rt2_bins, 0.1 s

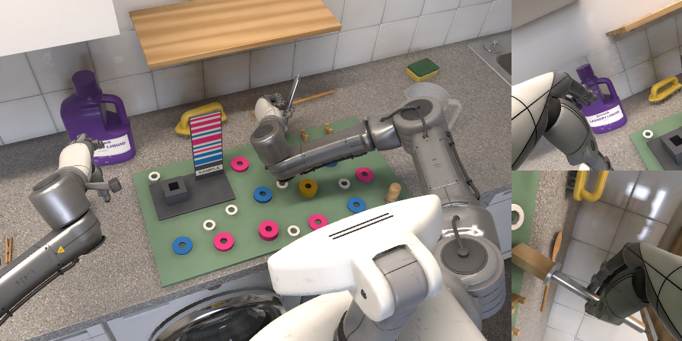R 766 -275 149, 34 -88 -33, 93 36 1, 11, tips 16 38 134, 25 65 136, 7 64 135, -11 47 60. L 652 236 246, 32 -28 -91, -94 5 -34, 104, tips 9 10 133, 25 -112 135, 6 -113 135, -11 -113 131. Camera -78 221 1054, 57 -28 -77, -41 -91 3

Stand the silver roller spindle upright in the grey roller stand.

0 126 133 130 118 124 140 255 128 128 128 128 128 128 128 128 128 128 128 128 128 128 128 128 128 128 0 128 128 128 128 128 128 128 128 128 128 128 128
